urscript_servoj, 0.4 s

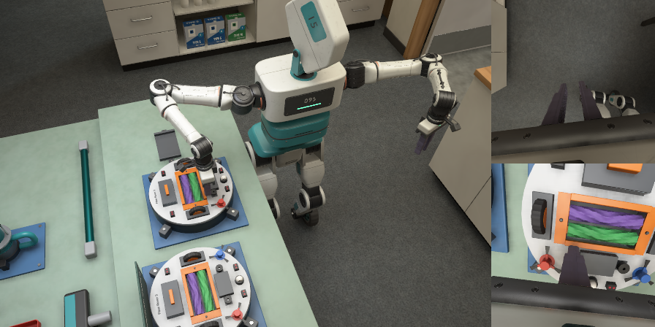R joints 69 113 -74 132 -87 82 -68, 244 -453 111, 0 0 -100, -100 3 0, 0. L joints 112 78 -96 110 100 -103 52, 382 398 208, 0 0 -100, 32 -95 0, 25. Torso joints 365. Base. Camera 1211 -603 1440, -61 20 -77, 31 95 -1
servoj([1.2070, 1.9667, -1.2973, 2.3006, -1.5134, 1.4280, -1.1925]) # right
rq_move(255) # right
servoj([1.9467, 1.3681, -1.6745, 1.9277, 1.7376, -1.7929, 0.9045]) # left
rq_move(205) # left
set_torso([0.365])
set_base([0.000, 0.000, 0.0000])

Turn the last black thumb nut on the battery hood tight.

servoj([1.2068, 1.9263, -1.2265, 2.3773, -1.4829, 1.4831, -1.0734]) # right
set_base([0.000, 0.000, 0.0006])
